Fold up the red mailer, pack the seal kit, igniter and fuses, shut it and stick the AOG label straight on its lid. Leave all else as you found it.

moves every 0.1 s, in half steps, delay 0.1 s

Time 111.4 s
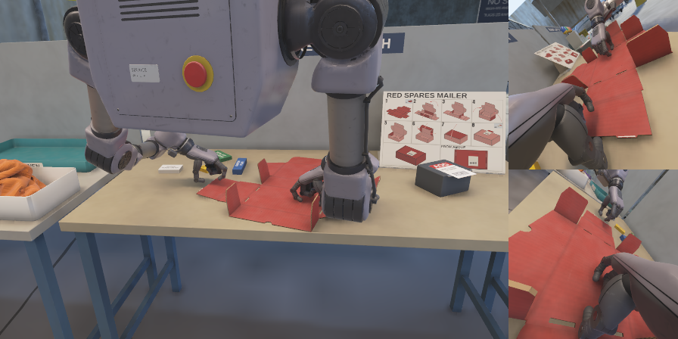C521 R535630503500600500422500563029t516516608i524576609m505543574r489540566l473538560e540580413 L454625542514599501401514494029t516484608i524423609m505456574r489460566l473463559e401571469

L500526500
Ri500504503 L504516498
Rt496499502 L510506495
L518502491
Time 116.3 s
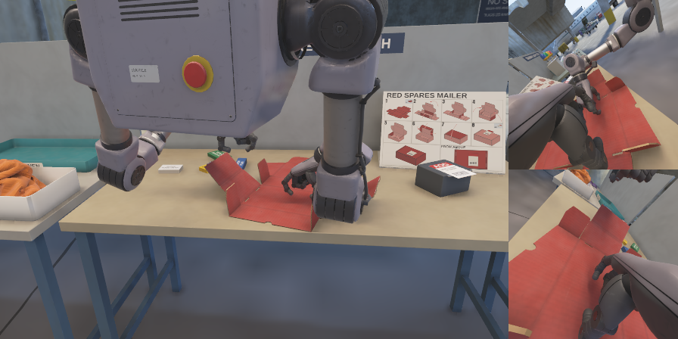C521 R527621502499600501416499554031t516515609i524579610m505543574r489540566l473538560e534580415 L479588500505600501402505521029t516484608i524423609m505456574r489460566l473463559e410580454

R467478514500482500500i500499500 L489508482
R477484515500486500500i500499500
R487492510500492500500
L501500498
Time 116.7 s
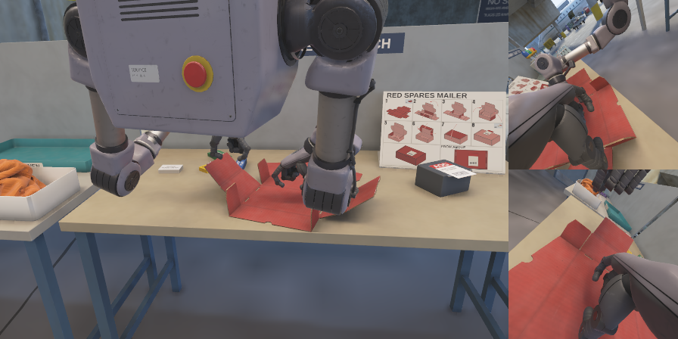C521 R521617505499600501411499545030t516516608i524577610m505543574r489540566l473538560e531579419 L476589496500600501403500525029t516484608i524423609m505456574r489460566l473463559e410580453

R498500499
hold
hold
Li500500501
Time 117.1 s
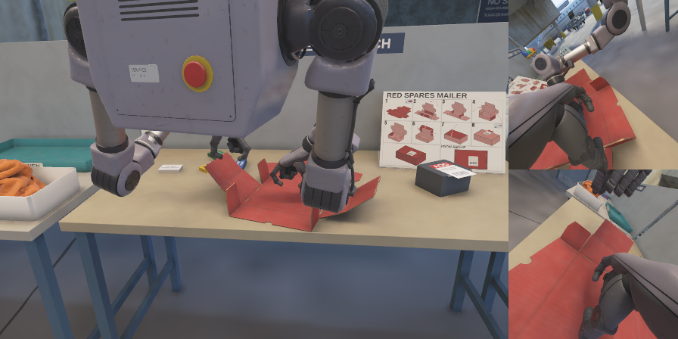C521 R520616505499600501410499544030t516516608i524577610m505543574r489540566l473538560e531578420 L476589496500600500403500525029t516484608i524423609m505456574r489460566l473463559e410580453

Lt500502504i500497506m500500504r500500501
Lt499508511i501488513m500495522r500502513l500502505
Lt499519515i502478514m500472543r500493537l500499527
Lt500525511i502479509m500448544r497456553l496475546
Li501485502m500448527r495439542l489443540
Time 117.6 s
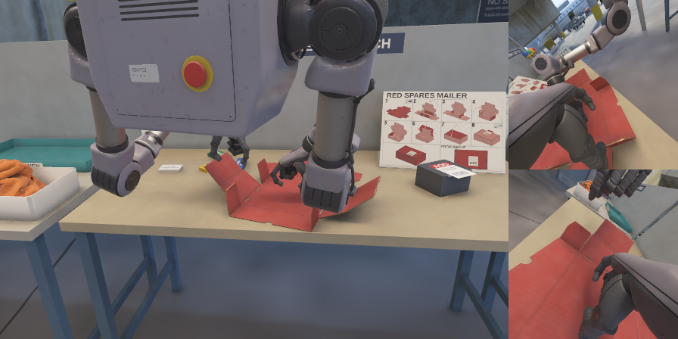C521 R520616505499600501410499544030t516516608i524577610m505543574r489540566l473538560e531578420 L476589496500600500403500525058t515497622i525404624m505443609r489460592l474465577e410580453

Lm500467509r496448518l488440518
Lt500503499m500483500r498476501
Lm500491500r499487498l496484494
hold
